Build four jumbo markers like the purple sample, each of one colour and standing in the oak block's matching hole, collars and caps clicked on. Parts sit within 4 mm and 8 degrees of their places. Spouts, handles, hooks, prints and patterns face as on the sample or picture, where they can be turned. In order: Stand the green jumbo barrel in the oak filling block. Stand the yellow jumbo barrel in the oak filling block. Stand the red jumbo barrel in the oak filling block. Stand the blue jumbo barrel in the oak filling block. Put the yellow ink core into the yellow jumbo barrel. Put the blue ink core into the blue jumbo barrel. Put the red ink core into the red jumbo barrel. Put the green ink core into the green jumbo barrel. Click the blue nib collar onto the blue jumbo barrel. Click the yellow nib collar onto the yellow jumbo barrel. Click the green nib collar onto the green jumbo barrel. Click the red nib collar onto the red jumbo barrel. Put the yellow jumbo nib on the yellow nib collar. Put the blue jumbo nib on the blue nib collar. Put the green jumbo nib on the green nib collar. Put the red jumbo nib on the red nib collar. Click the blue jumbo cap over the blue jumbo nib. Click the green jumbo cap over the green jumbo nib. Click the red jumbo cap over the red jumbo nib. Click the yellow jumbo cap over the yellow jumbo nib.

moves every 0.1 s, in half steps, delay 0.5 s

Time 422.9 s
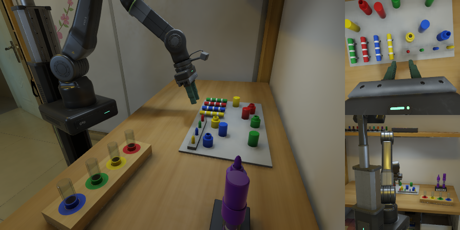C526 R520570424530595489466500406034e444446454

R496506499
hold
R497500501
hold
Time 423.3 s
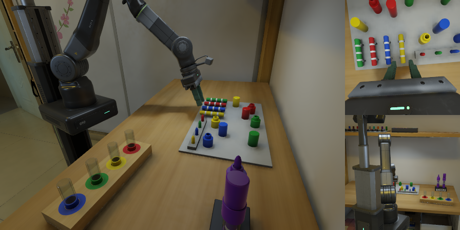C526 R526576431532594489466500406034e450450457

hold
hold
hold
R496498499
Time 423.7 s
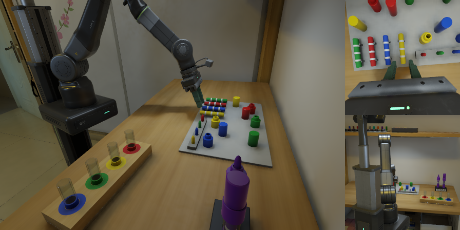C526 R526577431532594489467500406034e451451457

R495498496
hold
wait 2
R498510499498498499500
R496522499
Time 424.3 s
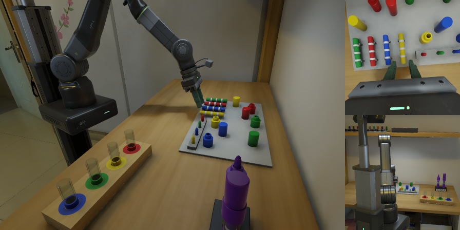C526 R526577431532594489467500406034e451451457

R496534500
R498536499
R498532499
R498520499
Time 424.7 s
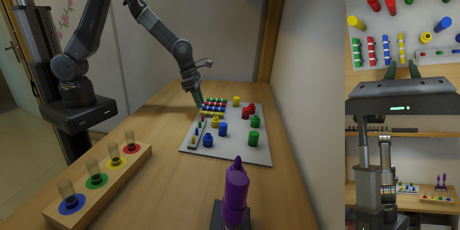C526 R526577431532594489467500406034e451451457

R496508500
hold
R498498499
R498498499500500500478
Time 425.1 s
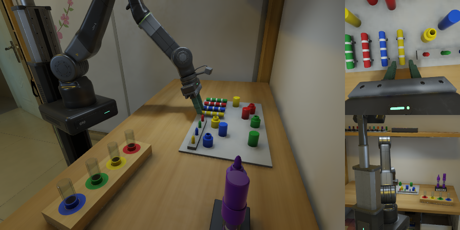C526 R526585431532594489467500405034e455455457

R498498499
hold
hold
hold
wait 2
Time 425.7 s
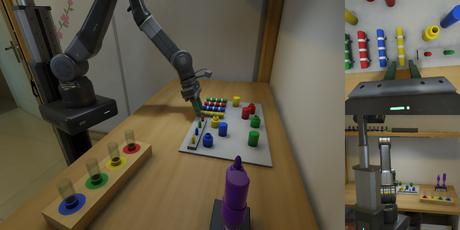C526 R525587431532594488467500405034e457456456

hold
R498498499500500500494
hold
hold
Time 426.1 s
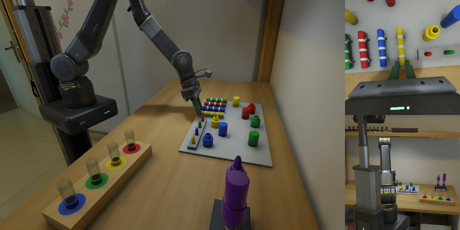C526 R525587431532594488467500405016e457456456

R496480499500498500500
R493458495499498502500
R479438482498494512500
R464430463496490522500
R452432450496486528500
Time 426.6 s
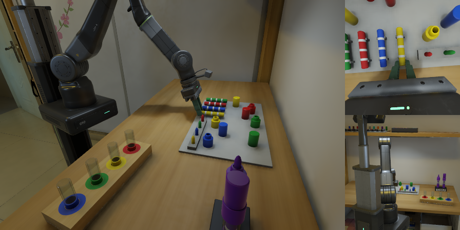C526 R525587431532594489467500405016e457456456

R446442444495484532500
R446450444492484533500
R448456445492484533500
R448462445493484536500
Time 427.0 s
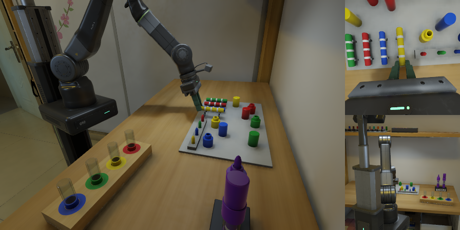C526 R524579429529595488470498405016e452452456

R450464445493482536500
R451468448492482533500
R450468450492484533500
R451470448492484533500
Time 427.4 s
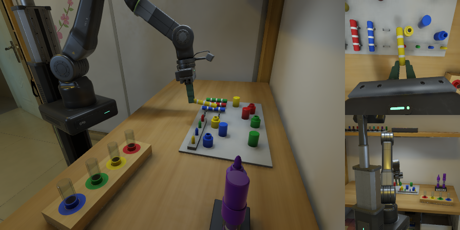C526 R514567418509599487482489402016e445447452

R453472449492484533500
R455472449494484534500
R454470451494484534500
R452470450492482533500
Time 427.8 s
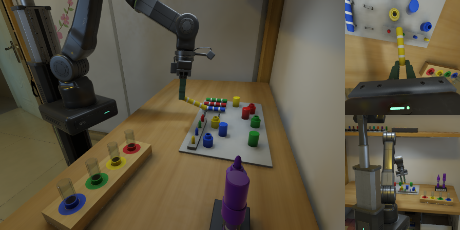C526 R503559406486597482499481402016e444447448

R453472449492482533500
R454472447492484533500
R454472447494484534500
R454472447495484532500
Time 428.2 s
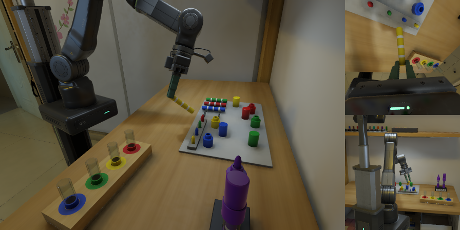C526 R493553395465590474516478404016e446448445

R452472444493482531500
R451472442492482533500
R449474441492484533500
R447474436492484533500
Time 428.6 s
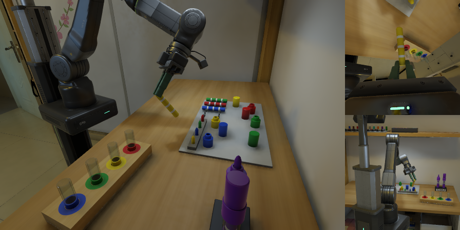C526 R484547384448578464533480408016e447450441

R443474430493484531500
R442478427493484530500
R444486432495486526500
R459500451497490520500
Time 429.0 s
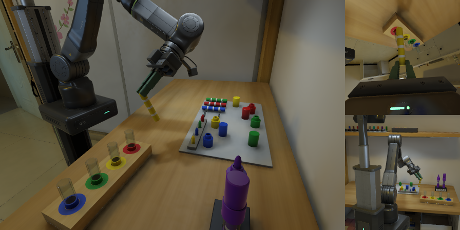C526 R474541372436562453549486414016e447452437

R473512469498494512500
R488514485498496506500
R495512496
R499508504
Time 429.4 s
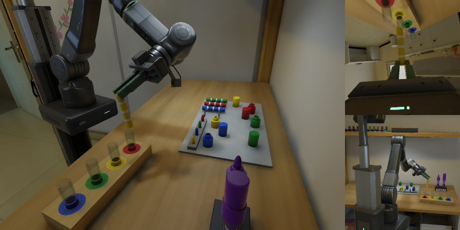C526 R462536357430543443561495421016e445453430

R499506504
R499504502
hold
hold
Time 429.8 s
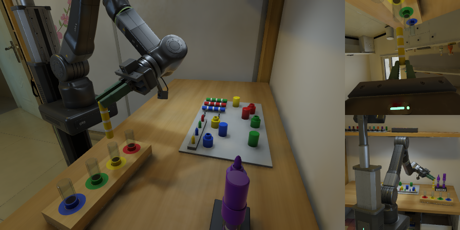C526 R456538349429535439566500424016e445455425

hold
hold
hold
R499500502
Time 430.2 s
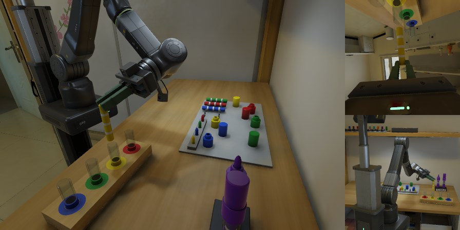C526 R456539349429534438566500425016e446455424

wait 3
R497508503
R496518505
R497526503
R497532501
R497544501
R499554502
R500560500
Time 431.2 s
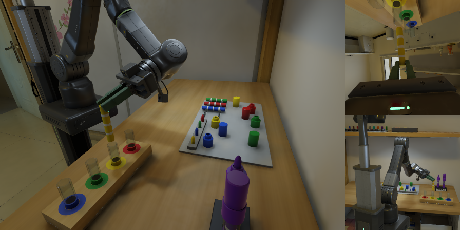C526 R456540349429535438566500425016e446456424

R500560500
R497548501
R497536501
R497524501
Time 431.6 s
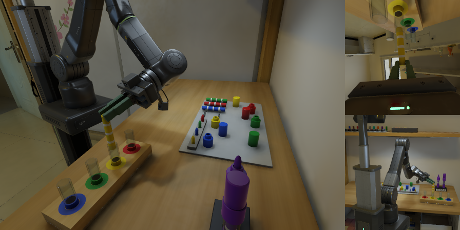C526 R456548350429534438566500425016e450459422

R500514500
hold
R497500501
R497498501
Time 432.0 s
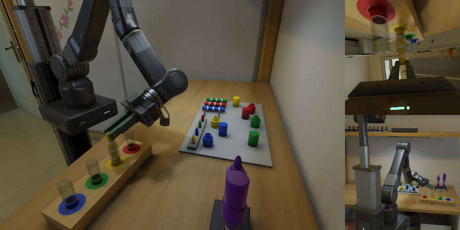C526 R456560350429534438566500424016e455467419

hold
R499498502498500499514
hold
hold
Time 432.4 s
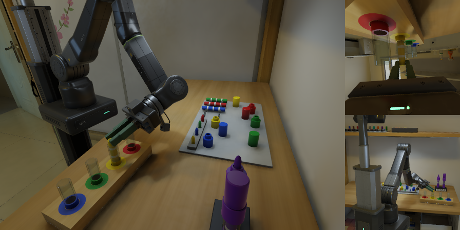C526 R456564349429534438566500425016e457469418

hold
hold
hold
hold
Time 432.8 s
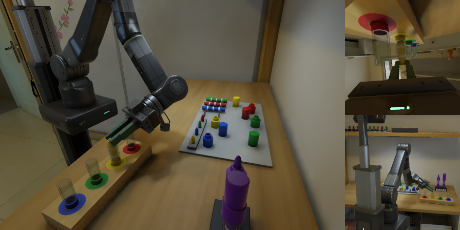C526 R456564350429534438566499425016e457469418

hold
R498478499500500500504
R501456503501502498500
R509438516502506490500
R524432534504508482500
R539442557505512474500
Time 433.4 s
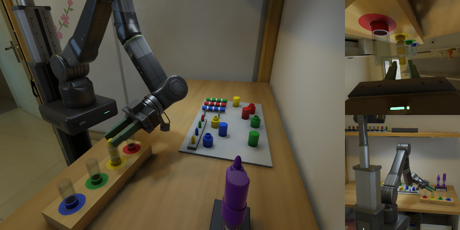C526 R456564350429534438566499425030e457469418

R551464574505516470500
R556482580505518468500
R555494578508518467500
R552502573508518467500
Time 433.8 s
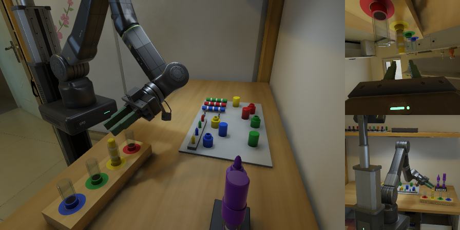C526 R457554352429538440564497423034e453464421

R551506570506518466500
R550510567506518466500
R549510565509518465500
R547512562509518465500
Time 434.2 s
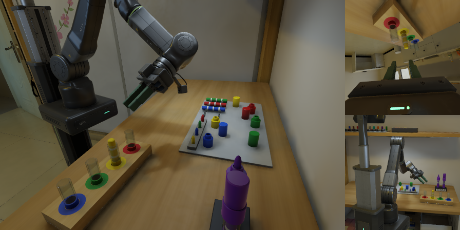C526 R469547367434556450553487416034e450455432

R546514562506516466500
R546516562506516466500
R546516562508518467500
R546516560509518465500
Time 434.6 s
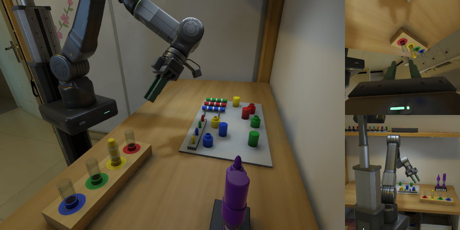C526 R480549382444574461537480409034e448452440

R548516560507516464500
R548518560506516466500
R548520560508518467500
R548520560509518465500
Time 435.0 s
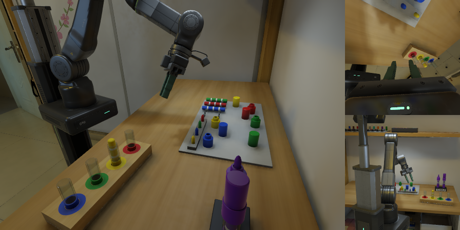C526 R490553396461587471520478405034e446449445

R549520563507516464500
R553522564506516466500
R554526567508516467500
R557530570508516467500
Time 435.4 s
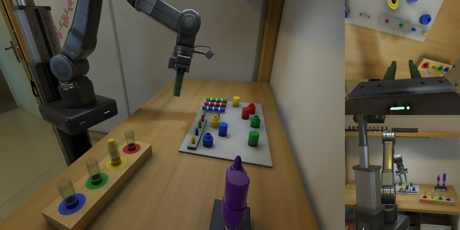C526 R501557409481596480502480402034e444446449

R557532572506516466500
R557536572505516468500
R552540566506514472500
R538538548505508481500
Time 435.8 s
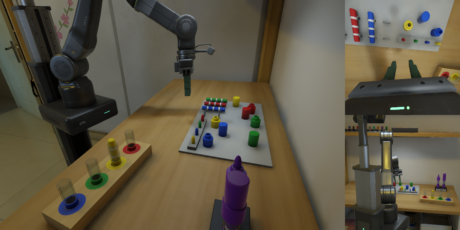C526 R513562422504599486485486402034e443445454

R520532527502504488500
R507522509502502494500
R499514502
R496508499
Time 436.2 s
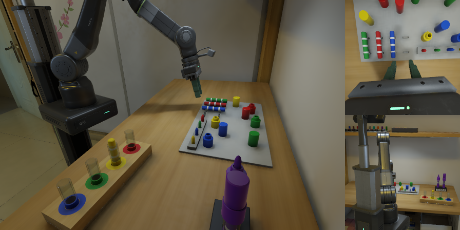C526 R525569438525596488471496404034e446447460

R498506499
R498502499
hold
hold
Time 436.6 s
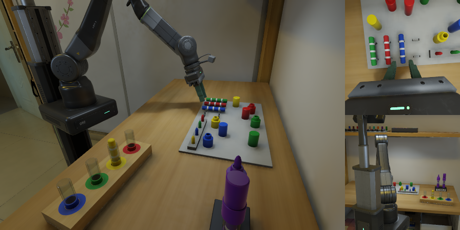C526 R530576443532594489468500405034e451451463

hold
hold
R496498499
hold
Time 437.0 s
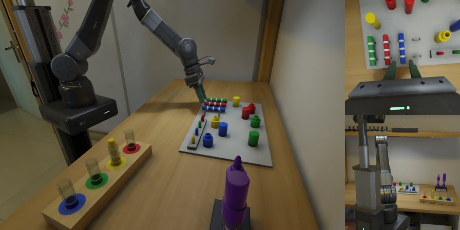C526 R530577443532594489468500405034e453452463

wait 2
R498510499499502497500
R498522499
R496534500
R498538499
R498532499
R498520499
hold
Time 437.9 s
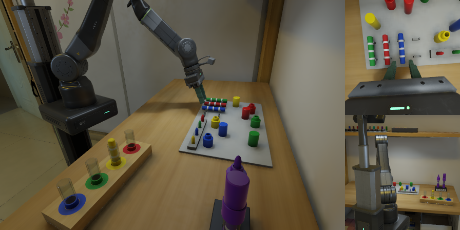C526 R530578443532594489467500406034e453453463

R496500499
hold
R498498499500500500478
hold
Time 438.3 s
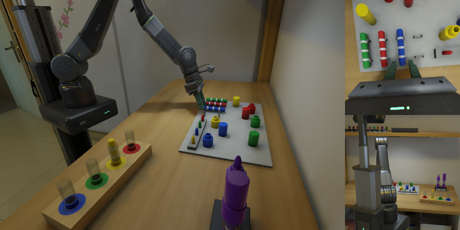C526 R530586443532594489467500406034e458457463

hold
hold
hold
hold
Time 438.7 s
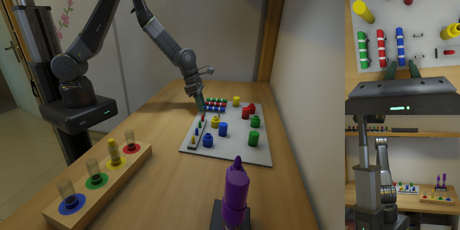C526 R530587443532594489467500406034e458457463

R498498499500500500494
hold
hold
R496480499
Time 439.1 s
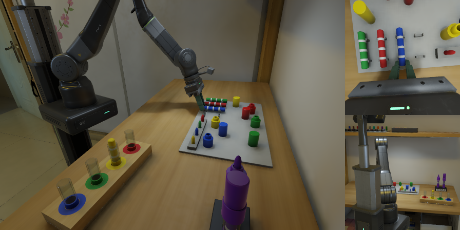C526 R530587443532594489467500406016e458458463

R493460495499498502500
R479442477499496508500
R463438455499494515500
R451438435498492518500
R444446426497490525500
R438452420496490528500
R437456417495488530500
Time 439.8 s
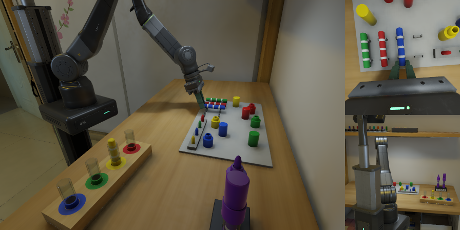C526 R529583442532594489468500405016e456455463

R435460416496486533500
R436462414496486533500
R435466416496486535500
R436468419496486535500
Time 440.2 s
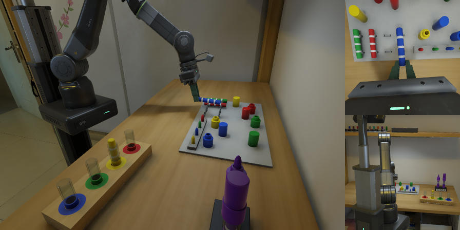C526 R520571430520597489474494404016e447448457

R438468420496486535500
R440470420494486534500
R439472422493486536500
R441472423495486537500
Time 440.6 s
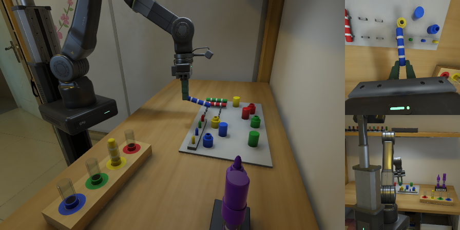C526 R507562412498599488485488402016e442446449

R442472421496486535500
R442472421496484535500
R441472423496484535500
R441472423494486534500
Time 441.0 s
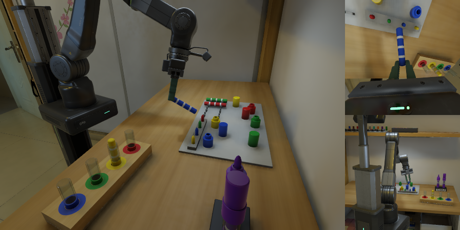C526 R494555395475595484500483401016e443447442

R440472420494486534500
R441474418496484535500
R439474416496486535500
R438474413496486535500
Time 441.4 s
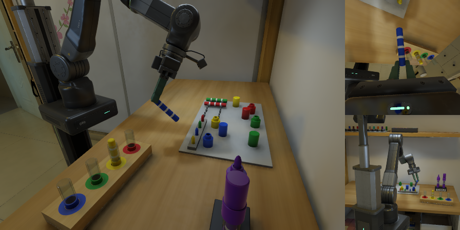C526 R482549378454586477515482403016e444450435

R437474411495486532500
R437474411495486530500
R437478411496486528500
R439482411496488528500
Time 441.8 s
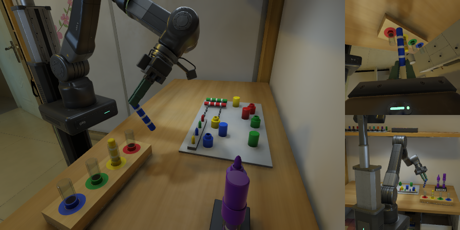C526 R469544361437571469530485406016e445454427

R440488414497490525500
R446494420497490520500
R461502443497492514500
R476510466497496508500
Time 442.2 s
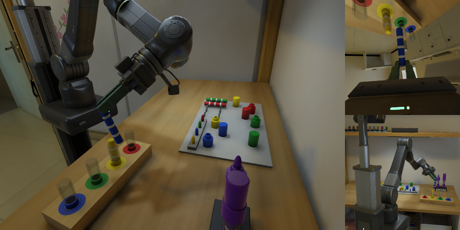C526 R456538341425553460542492410016e444458417

R490514486499498504500
R497512497
R499506504
R499504504
